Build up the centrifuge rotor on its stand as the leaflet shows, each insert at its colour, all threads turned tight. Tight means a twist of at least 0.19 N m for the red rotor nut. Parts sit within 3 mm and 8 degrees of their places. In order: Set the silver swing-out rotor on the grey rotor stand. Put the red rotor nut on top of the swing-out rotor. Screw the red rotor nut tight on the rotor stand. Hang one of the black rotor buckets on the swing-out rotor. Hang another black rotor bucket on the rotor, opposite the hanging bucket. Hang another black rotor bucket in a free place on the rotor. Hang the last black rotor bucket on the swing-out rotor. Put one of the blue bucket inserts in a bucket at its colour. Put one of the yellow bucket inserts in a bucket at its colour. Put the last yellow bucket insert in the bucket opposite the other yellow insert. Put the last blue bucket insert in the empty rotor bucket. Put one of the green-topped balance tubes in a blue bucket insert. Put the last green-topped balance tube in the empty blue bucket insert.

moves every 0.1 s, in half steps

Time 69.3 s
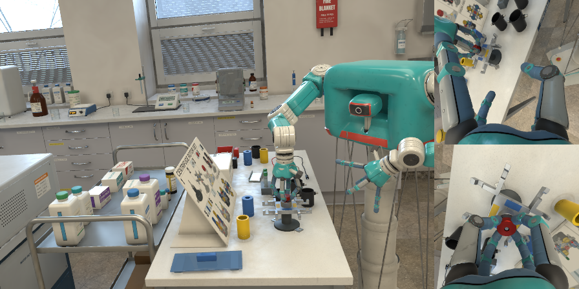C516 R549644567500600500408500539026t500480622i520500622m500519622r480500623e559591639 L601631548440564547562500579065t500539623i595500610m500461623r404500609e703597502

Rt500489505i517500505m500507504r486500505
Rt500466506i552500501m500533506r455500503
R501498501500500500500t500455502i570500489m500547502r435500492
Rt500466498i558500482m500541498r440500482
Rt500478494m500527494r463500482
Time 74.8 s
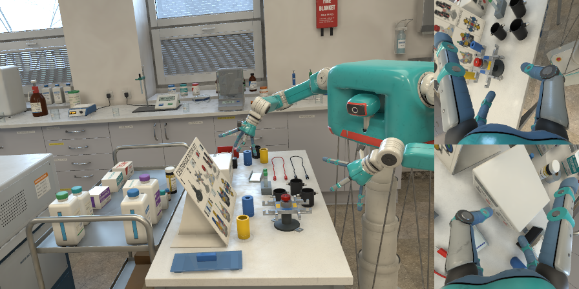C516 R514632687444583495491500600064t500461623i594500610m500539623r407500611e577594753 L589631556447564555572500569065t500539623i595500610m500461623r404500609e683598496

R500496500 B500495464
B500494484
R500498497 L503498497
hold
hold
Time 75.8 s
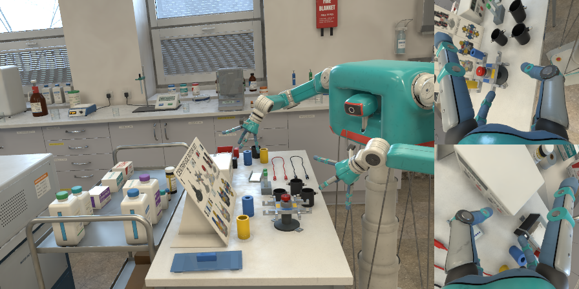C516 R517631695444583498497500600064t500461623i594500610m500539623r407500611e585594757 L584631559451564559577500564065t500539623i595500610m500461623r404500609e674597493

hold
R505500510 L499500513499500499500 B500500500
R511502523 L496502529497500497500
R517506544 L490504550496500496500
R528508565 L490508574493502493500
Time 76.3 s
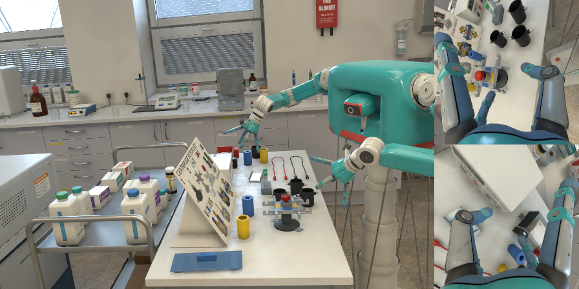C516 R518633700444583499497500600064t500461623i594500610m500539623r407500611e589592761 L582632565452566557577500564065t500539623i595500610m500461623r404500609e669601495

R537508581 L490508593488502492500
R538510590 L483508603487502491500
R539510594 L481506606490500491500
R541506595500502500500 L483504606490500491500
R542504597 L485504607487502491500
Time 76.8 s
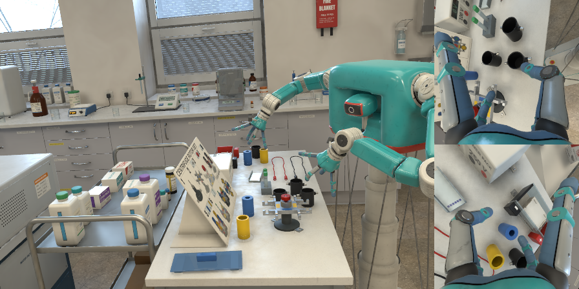C516 R529635724444583498497500600064t500461623i594500610m500539623r407500611e611576774 L579635593459576551577500563065t500539623i595500610m500461623r404500609e644614511

R541504598 L482506604487502491500
R543508600 L482512602490502491500
R542512597 L483516597490500491500e433512593
R542516594e583524497 L486520584490500494500
R538520590e584552489 L488524570493500496500
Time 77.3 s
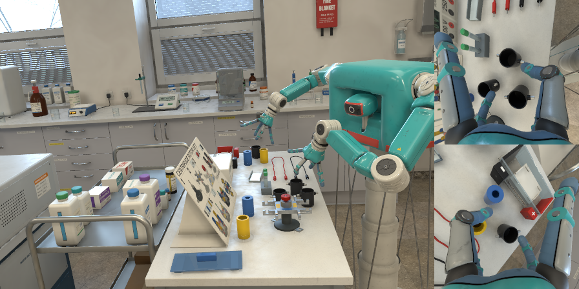C516 R541638750444583498498500600064t500461623i594500610m500539623r407500611e635572776 L574640620466584542578500563065t500539623i595500610m500461623r404500609e622617536

R530524575e566560483 L490524547496500496500
R520526555e542552483 L493522526
R508524534e518536489 L494516510
R501522517e501516496 L496510504
R496516507e494512498 L499504501
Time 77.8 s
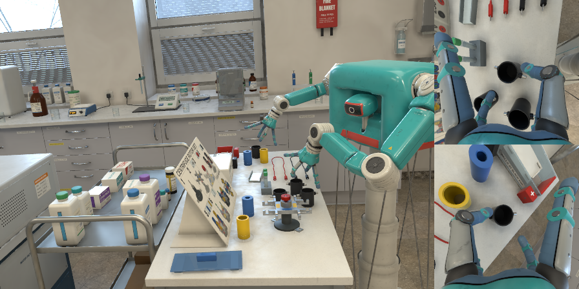C516 R545645764444583499498500600064t500461623i594500610m500539623r407500611e645583773 L572646628468586540578500563065t500539623i595500610m500461623r404500609e620618543

R496508502e496508499
Re499506499
hold
R500498500
hold
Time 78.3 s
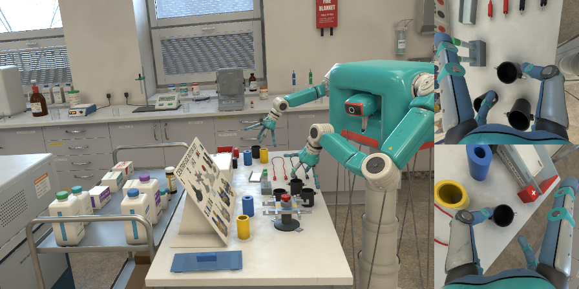C516 R544646764444583499498500600064t500461623i594500610m500539623r407500611e644585773 L572646628468586540578500563065t500539623i595500610m500461623r404500609e620618543

hold
hold
L499504501
L496514504500498500500
L492524509
L488530511500496500500
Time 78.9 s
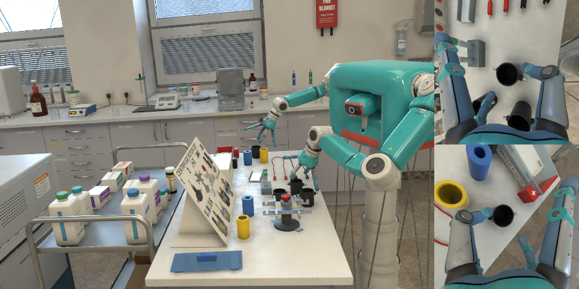C516 R544646764444583499498500600064t500461623i594500610m500539623r407500611e644585773 L571649629467586540577500563065t500539623i595500610m500461623r404500609e620619544

L491532510
L494530510t500496501i501500499m500504500
L495520506m500505500
L496512504t500495500m500505500
Lt500494500m500505500
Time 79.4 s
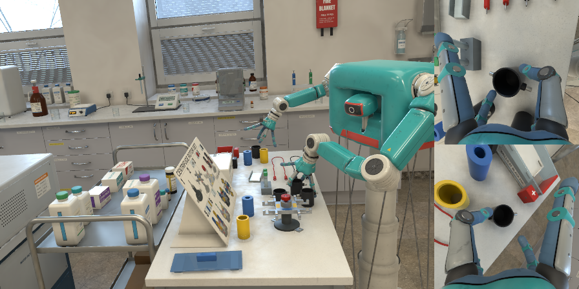C516 R544646764444583499498500600064t500461623i594500610m500539623r407500611e644585773 L569656631467586540576500564057t500535623i595500610m500465623r404500609e621621547

Lt500494500m500505500
Lt500495500m500505500
Lt500494500m500505500
Lt500497500m500505500
Lt500496498m500506498
Lt500489496i499500501m500517494r502500502
L500496500t500482492i497500503m500526488r505500504
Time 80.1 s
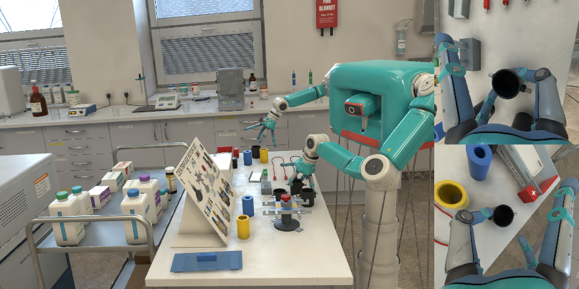C516 R544646764444583499498500600064t500461623i594500610m500539623r407500611e644585773 L569656631467586540576500564044t500528623i594500611m500471623r405500610e621621547

L500492500t500481492i494500505m500527488r507500505
L500484500t500480492i493500505r506500504
L500474500t500481492i494500504r505500504
L501458501500498500500i496500503m500527488r506500504
L501438501i494500504e485486502
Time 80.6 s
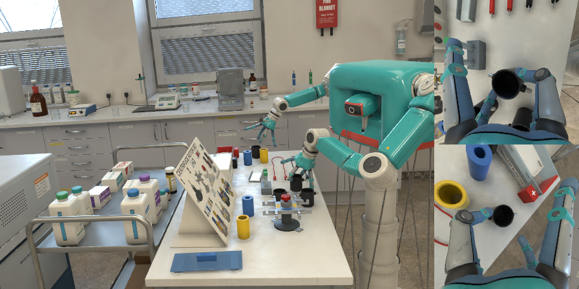C516 R544646764444583499498500600064t500461623i594500610m500539623r407500611e644585773 L569649631467586539576500565043t500528623i586500616m500471623r414500617e619619547

L500416500500496500500i495500503r506500503e476478506
L500404500i498500501r506500503e469470507
L499400499500496500500i499500501r506500503e465464509
L498400493500494500500i498500501r506500503e465462506
L496414478e474466493
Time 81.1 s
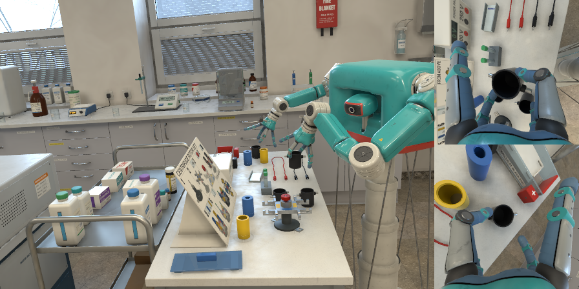C516 R544647764444583499498500600064t500461623i594500610m500539623r407500611e644585773 L568624630465586538573500568043t500528623i581500620m500471623r423500621e611610548

L490436457500496500500i500500499e489474477
L483462432500494500500i499500500e505486456
R501498499 L479480412i498500501e518494438
L479492401500496500500i495500502e527496430
L477496399500496500500e534496431
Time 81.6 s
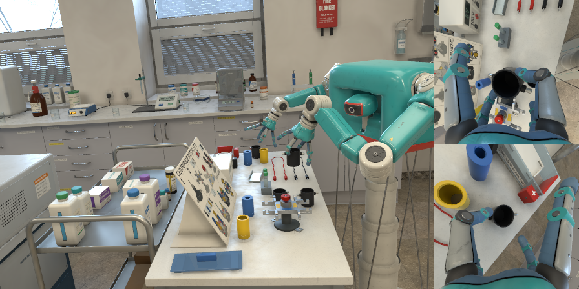C516 R544647764444583499498500600064t500461623i594500610m500539623r407500611e644585773 L563617607463586537570500571043t500528623i577500621m500471623r424500622e613606535

L476498398500496500500e536496436
L476498398500494500500e536494438
L477500397499494499500e538492443
L477498397497496500500e537488447
L477498397499496501500e537488453
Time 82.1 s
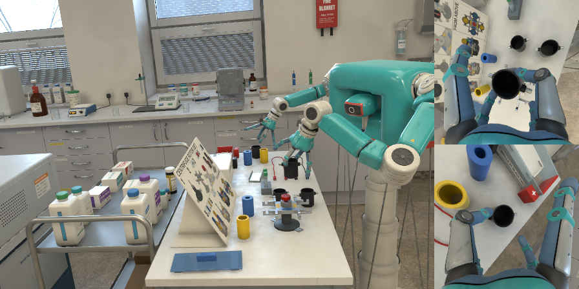C516 R544647764444583499498500600064t500461623i594500610m500539623r407500611e644585773 L556617579462586534567500574043t500528623i575500622m500471623r424500622e623604519

L477498397500494500500
L477506402500494500500
L478518408500496500500
L481534416500496500500
L483550426499494501500
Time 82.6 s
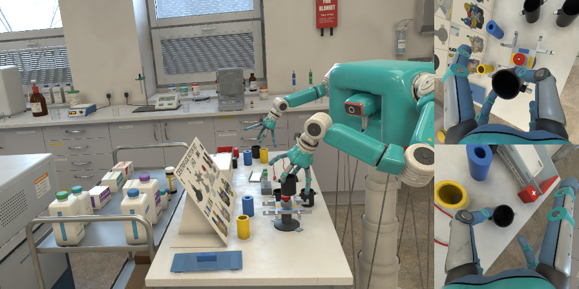C516 R544647764444583499498500600064t500461623i594500610m500539623r407500611e644585773 L550623553461586533564500577043t500528623i575500622m500471623r424500622e632602509

L488564444e525524499
L492570466500496500500e520530507
L495566490e513528512
L499556507e509526516
L502546515e508522515
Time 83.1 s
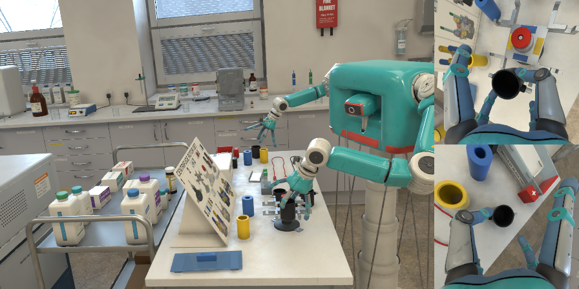C516 R544646764444583499498500600064t500461623i594500610m500539623r407500611e644585773 L548640547460586532562500578043t500528623i575500622m500471623r424500622e637609511

L501534517
L502522510
L502510504
L501504501
hold
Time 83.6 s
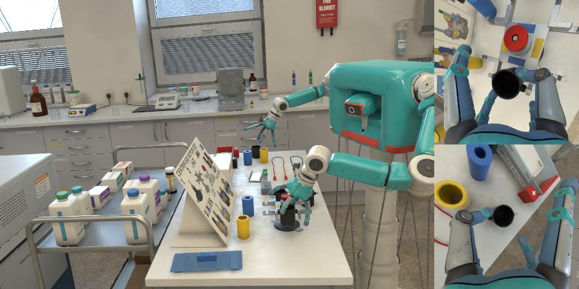C516 R544647764444583499498500600064t500461623i594500610m500539623r407500611e644585773 L548646550460586532562500579043t500528623i575500622m500471623r424500622e638611512

hold
hold
hold
L501496501500498500500
L503498500500496500500
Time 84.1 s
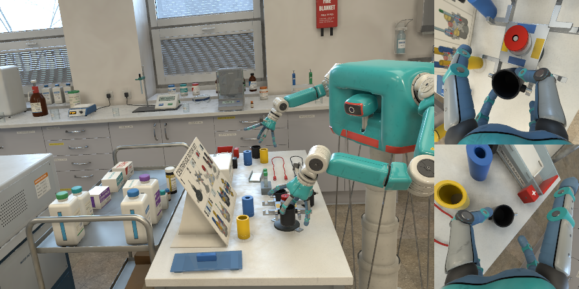C516 R544647764444583499498500600064t500461623i594500610m500539623r407500611e644585773 L548646550459586531561500579043t500528623i575500622m500471623r424500622e638611512

L503502500500496500500
L501504501
L501506501
L501508499
L501508499
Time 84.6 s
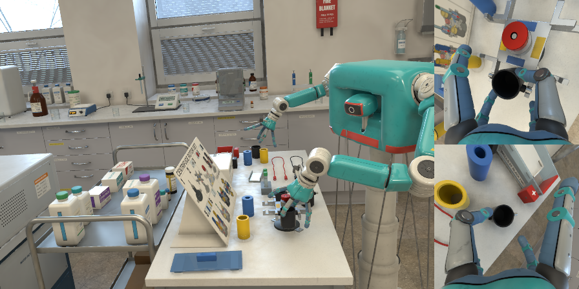C516 R544647764444583499498500600064t500461623i594500610m500539623r407500611e644585773 L548648550459586531560500580043t500528623i575500622m500471623r424500622e639612513

L501508501
L501508501
L500506500
L500504500
hold
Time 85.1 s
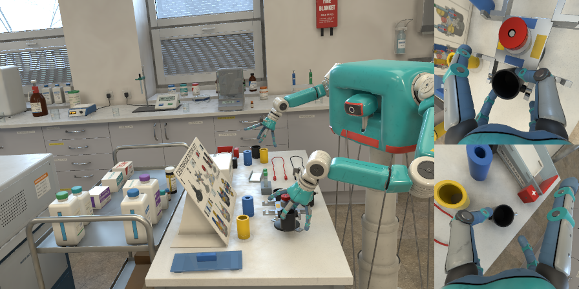C516 R544647764444583499498500600064t500461623i594500610m500539623r407500611e644585773 L548650550459586531560500580043t500528623i575500622m500471623r424500622e639613513

L500498500
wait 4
R500498500 Lt500482493m500526489
R497504500 Lt500491497m500513496
R494512498500502500500 L500496500t500501500m500500501
R488524495 Lt500502500m500499500
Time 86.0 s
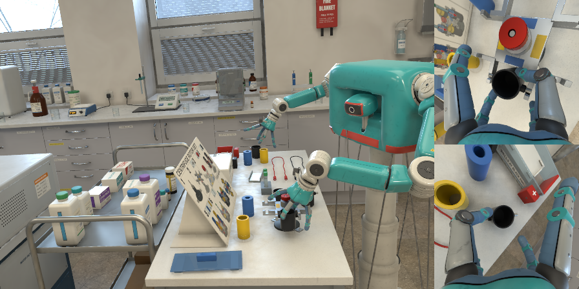C516 R544648764444583499498500600064t500461623i594500610m500539623r407500611e643586773 L548650550459586531560500580045t500528623i575500622m500470623r424500622e639613513

R484532497500504500500 Lt500503500m500498500
R484532497 Lt500503500m500497499
R489528498t500504500i502500498m500496500r497500497 Lt500503500i501500499r499500499
R492520500t500505500m500495500 Lt500504500
R494512500t500505500
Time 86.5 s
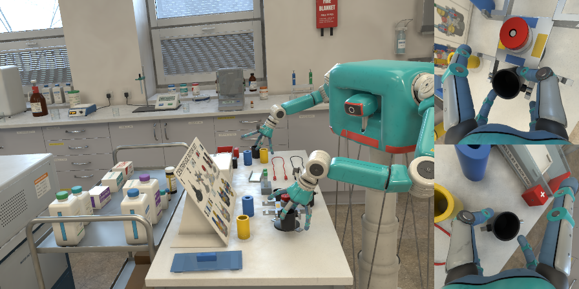C516 R540656763444583500500500600059t500464623i594500610m500537623r407500611e639593771 L548650550459586531560500580051t500531623i576500621m500467623r424500621e639613513

Rt500505500m500495500 Lt500504500i501500500r499500500
R500500500t500505500m500495500 Lt500504501
Rt500505500m500495500
Rt500506500m500495500 Lt500504501
Rt500501500m500499500
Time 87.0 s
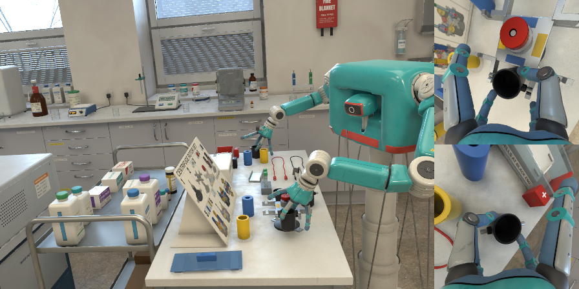C516 R539657763444583500500500600047t500471624i594500611m500531623r407500611e639594771 L548650549459586531560500580052t500532622i577500621m500466623r423500621e639613513

Rt500507497i501500499m500490497r498500498
Rt500514494i499500501m500479492r501500500 Lt500505501
R501494501t500519492i496500503m500473488r503500502 L501494501
R500490500i495500504r504500503 L501490501
R499484499i494500504m500474488r503500502 L501482499501500501500
R496478496i494500504m500474489r502500501 L500474492502498504500t500508501i505500497m500495500r495500497
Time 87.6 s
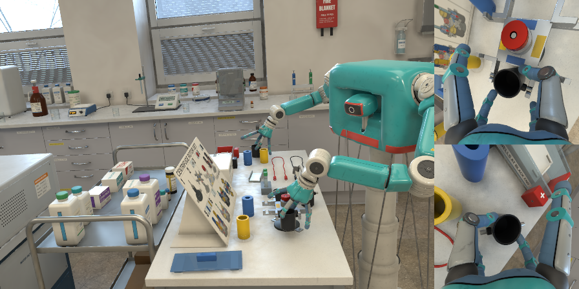C516 R539656763444583500500500600043t500473623i589500615m500529622r414500617e639593771 L548648550459586531560500580056t500536623i577500621m500466623r423500621e639612513

R487464488500498500500i495500503 L496466472505492510500t500505500i511500494r488500493
R476448479500496500500i494500503r499500499e477476511 L493462451509488514500t500502500i511500493r486500492
R465434467500494500500i494500503e464468513 L489456431512486519500i513500492r487500491
R457424459500492500500i494500503 L487454419513482525500t500499500i510500493r492500494
R451418453500492500500i494500503 L488458420513482525500
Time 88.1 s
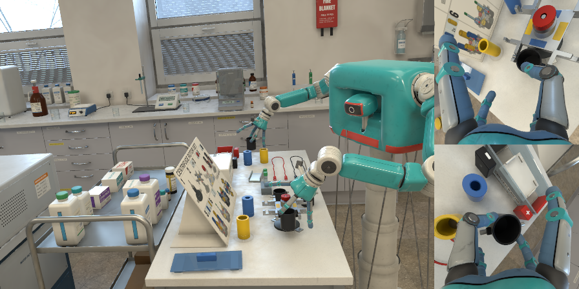C516 R531641756444583498496500600043t500472623i580500620m500529622r419500620e631586774 L545637535443575533550501586064t500540623i593500611m500462623r408500612e646611507

R449416452500492500500 L489464428513484522500i503500497r497500497
R448416453500490500500 L490472448509488516500r497500497
R448416453500490500500 L495482469506492511500i503500498r497500497e510508501
R451418453500490500500e433450497 L499490486i502500498
R453420450500492500500 Li502500498
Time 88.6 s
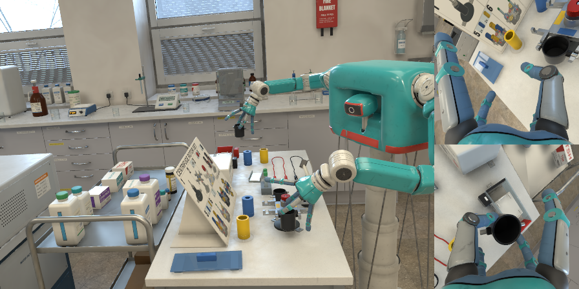C516 R518621744445583493488500599043t500472623i576500622m500529622r419500620e613576774 L542631523430564532542500591064t500540623i595500610m500462623r407500612e651611506

R458430442499492501500
R469446432499490501500
R484464419500490500500
R496478405500490500500
R504488396499490501500
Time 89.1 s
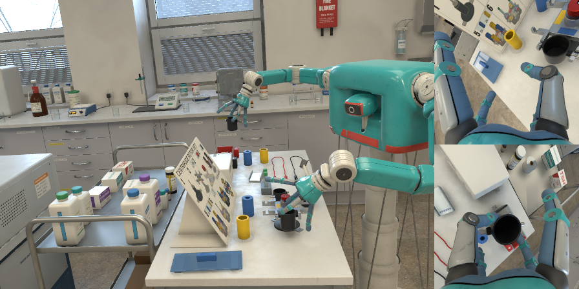C516 R510607721446583488478500598043t500472623i576500622m500529622r419500620e597565770 L542631522430564532542500591064t500540623i596500609m500462623r407500611e651611506

R508494395499492501500
R511496392500490500500
R509496390500490500500
R508496389499490501500
R509496390499490501500
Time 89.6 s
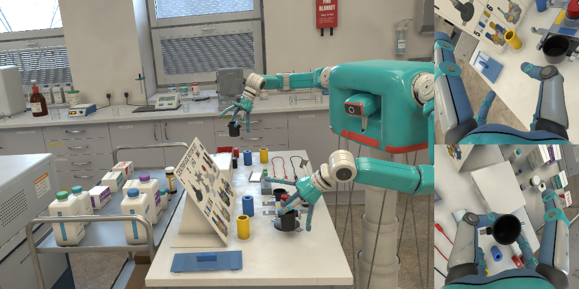C516 R511607695447583484471500596043t500472623i576500622m500529622r419500620e580574760 L542631522430564532542500591064t500540623i596500609m500462623r407500611e651611506

R511494392500490500500
R511494392500490500500
R509496390500490500500
R509498393500490500500
R511496395499492501500e450516415
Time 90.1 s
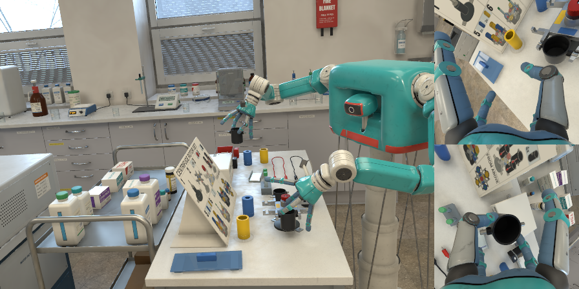C516 R513607664448583479462499593043t500472623i576500622m500529622r419500620e561585738 L542631522430564532542500591064t500540623i596500609m500462623r407500611e651611506

R511496392497492500500
R509496393499490499500
R509496393500490500500
R511496395499490501500
R515498396500490500500e480498408
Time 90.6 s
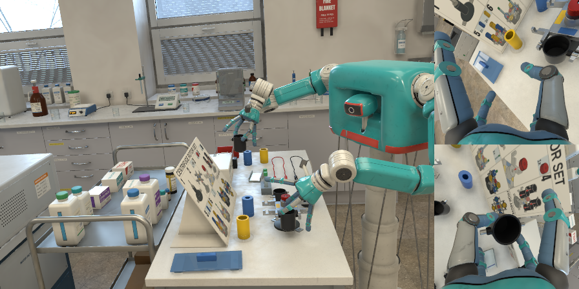C516 R515607631451583474453500589043t500472623i576500622m500529622r419500620e551587712 L542631522430564532542500591064t500540623i596500609m500462623r407500611e651611506

R523506402500490500500e488498417
R532516413499492501500e497508428
R548532428499492501500e505520440 L501498501
R562542440500490500500
R572550446500490500500
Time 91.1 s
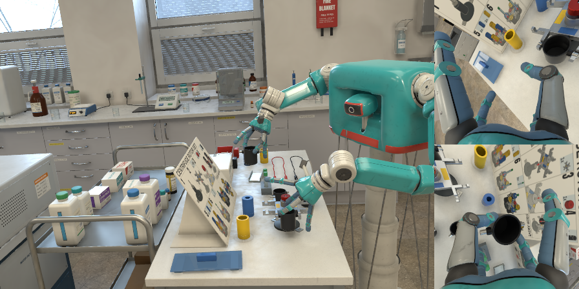C516 R526614608453583470446500584043t500472623i576500622m500529622r419500620e550591693 L542631522430564532542500591064t500540623i596500609m500462623r407500611e651611506

R575554449499490501500
R575556452500490500500
R575556452500492500500e523532459
R565554451500492500500e523528459
R555556453500492500500e525528460
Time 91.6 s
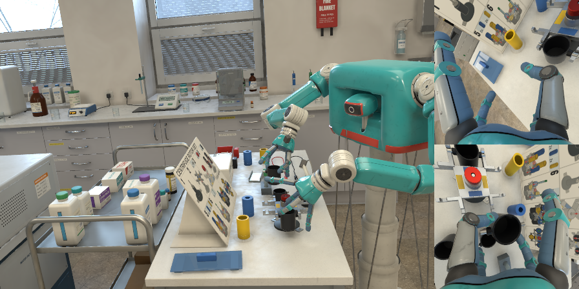C516 R545630594456583466439499579043t500472623i576500622m500529622r419500620e557600681 L542631522430564532542500591064t500540623i596500609m500462623r407500611e651611506

R537554458
R522550463
R510542471499498499500
R503534481
R501522493
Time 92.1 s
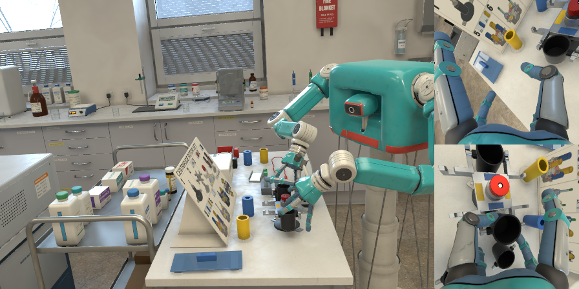C516 R550644584457583465437500578043t500472623i576500622m500529622r419500620e562606674 L542631522430564532542500591064t500540623i596500609m500462623r407500611e651611506

R501512499
hold
hold
hold
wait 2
R501498501
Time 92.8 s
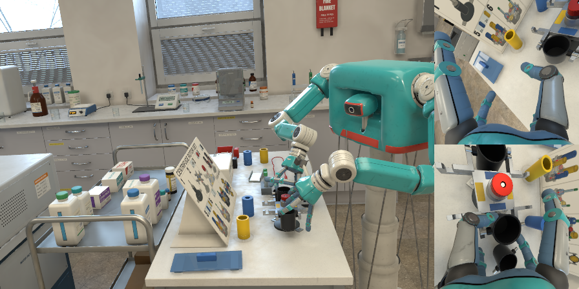C516 R550646584457583465437500578043t500472623i576500622m500529622r419500620e563607674 L542631522430564532542500591064t500540623i596500609m500462623r407500611e651611506

R503502503501496501500
R503506503501494501500
R503506503
R501506501
R501506501
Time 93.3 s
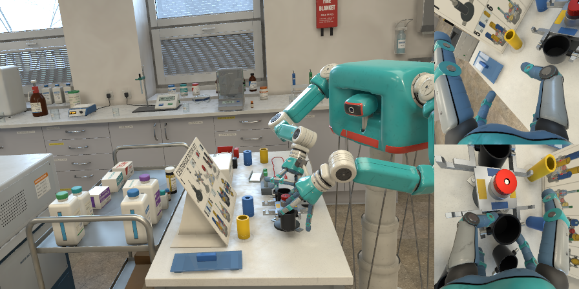C516 R550648584458583464435499576043t500472623i576500622m500529622r419500620e563608675 L542631522430564532542500591064t500540623i596500609m500462623r407500611e651611506

R503506500
R503506500
R503506500
R501506501
R501506501
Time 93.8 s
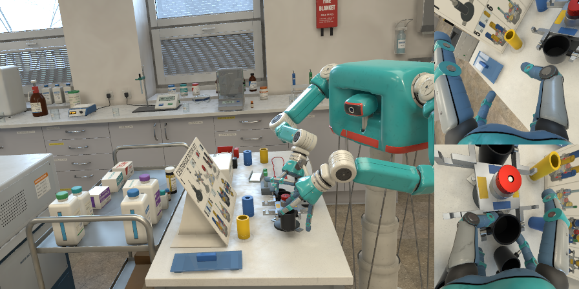C516 R551650584458583464435500576043t500472623i576500622m500529622r419500620e564609675 L542631522430564532542500591064t500540623i596500609m500462623r407500611e651611506

R501506501
R501504501
hold
R501500501
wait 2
Rt500509497m500486496r498500499
R501498501t500499500m500499500r499500500
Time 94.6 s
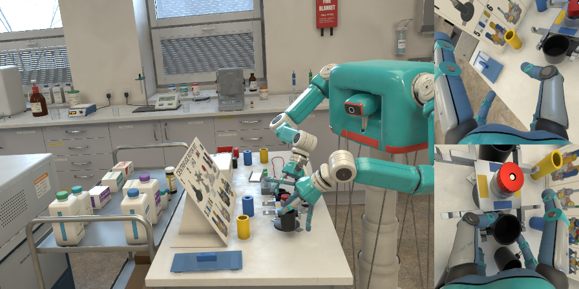C516 R551651584457583464435500576044t500472623i576500622m500529622r419500620e564609675 L542631522430564532542500591064t500540623i596500609m500462623r407500611e651611506

Rt500498500m500501500
Rt500498500m500502500
R500494500t500498500m500502500r501500500
R500490500t500498500i501500499m500502500r499500500
R500480500t500498500i504500498m500501500r497500498
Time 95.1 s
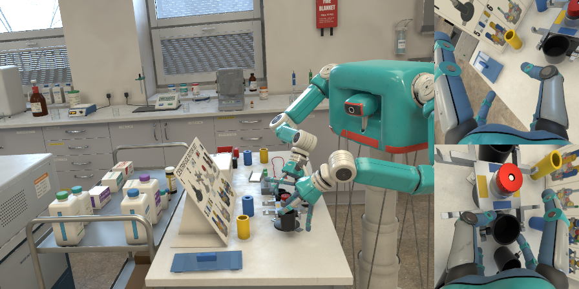C516 R551651584458583464435499576050t500469623i576500622m500532623r419500620e564609675 L542631522430564532542500591064t500540623i596500609m500462623r407500611e651611506

R496470502t500496500i511500494m500503500r492500495 L503498503
R486456501t500493500i512500493m500506500r490500493 L506498511
R473442500500502500500i511500493r492500494e479470497 L511500523499502499500
R459430501501502499500i509500494r495500496e473458497 L521502543497504495500
R448420502501502499500i507500495e471452496 L531504562495504493500
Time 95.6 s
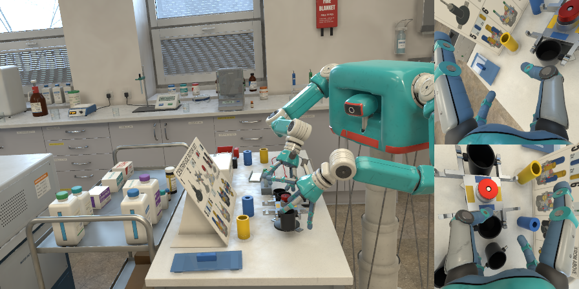C516 R544638584458584465436500577063t500461623i590500613m500538623r410500614e560603674 L545632527432566532543500590064t500540623i596500609m500462623r407500611e652612506

R442418505501502499500i506500495e474452499 L537504579495506493500
R440422511500502497500r497500497e475454504 L543506590495508490500
R442438526501504499500r497500497 L546508592495508490500
R450456544 L547508595495508490500
R466476566501502499500 L545508597494508489500
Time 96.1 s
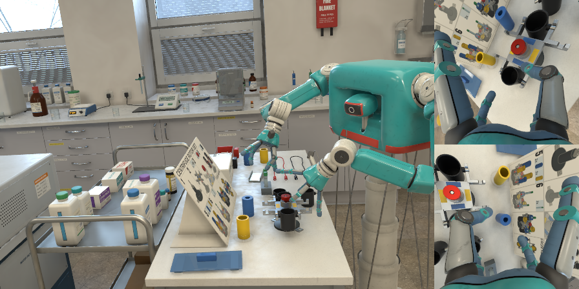C516 R529620590458585467437500578064t500461623i596500609m500538623r410500614e553592678 L556635551440573533549501587064t500540623i596500609m500462623r407500611e654616509

R481490582500502497500 L545508597494506489500e486524528
R496496585501502499500 L545506594495506490500e484526534
R507496576501502499500 L545506594495508490500e479522535
R510498555 L545508591495508490500e475520537
R506498535 L545508591495508490500e471522541
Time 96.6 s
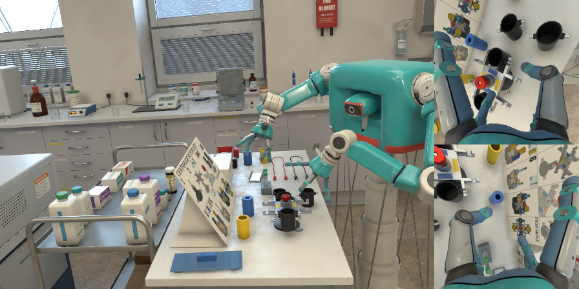C516 R527619610459585468439500579064t500461623i596500608m500538623r410500614e552594697 L569638577449580532554501584064t500540623i596500609m500462623r407500611e649622518

R504498517 L542508591494508489500e469522547
L540508587495506490500
L533512575495506493500
L525518559497504495500
L512520538498502496500
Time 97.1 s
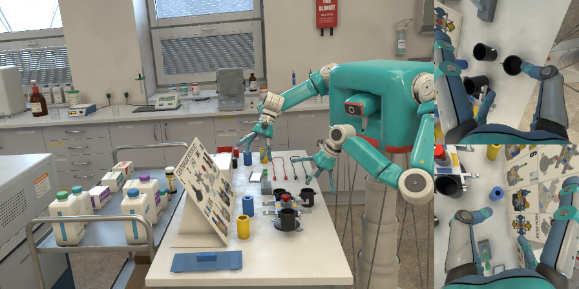C516 R528619612459586468439500579064t500461623i596500608m500538623r410500614e552594698 L579642599457585531559500581064t500540623i596500609m500462623r407500611e642627531

L503518521
L499512510
L499508504
hold
hold
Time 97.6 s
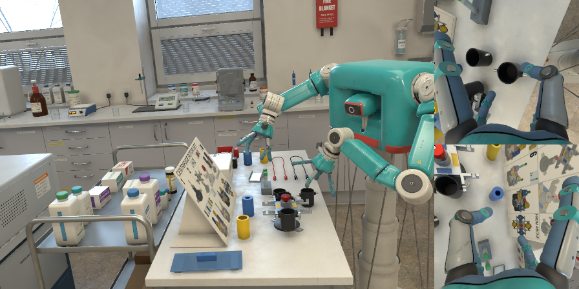C516 R528619612459586468439500579064t500461623i596500608m500538623r410500614e552594698 L579646602458585531559500581064t500540623i596500609m500462623r407500611e642628533

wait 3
L499504501
L496514502
L492524503499500499500
L489532506
L488534508e508510512
